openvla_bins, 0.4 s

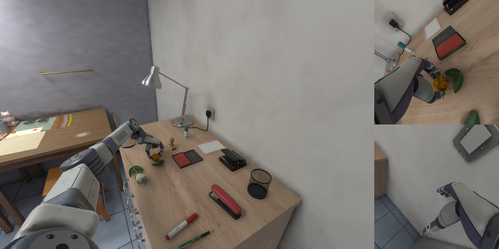R 564 249 191, 0 89 46, 65 -35 67, 96, tips 15 -12 123, 21 106 124, 4 106 125, -13 107 122, -28 104 102. L -174 168 908, 0 89 46, -85 25 -47, 38, tips 15 -20 124, 23 -72 126, 6 -73 125, -10 -41 66, -22 -39 59. Head 41 28. Camera 606, 0 -89 -46

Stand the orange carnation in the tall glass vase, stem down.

128 128 128 128 128 128 255 128 128 128 128 128 128 128 128 128 128 128 128 128 128 128 128 132 130 128 128 128 54 128 127 127 128 129 127 128 128 127 128 128 126 129 127 126 128 128
